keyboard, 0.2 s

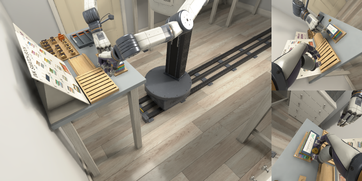R -197 595 851, 0 100 0, 47 0 -88, 28, tips 15 25 124, 24 68 125, 7 68 126, -10 40 66, -21 39 59. L -154 528 629, -31 95 -8, 53 10 -84, 13, tips 15 -33 125, 24 -60 125, 7 -61 126, -10 -40 66, -21 -39 60. Base. Camera 1467, -5 72 69, 100 6 0

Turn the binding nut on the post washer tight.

R> f1 q19 x1
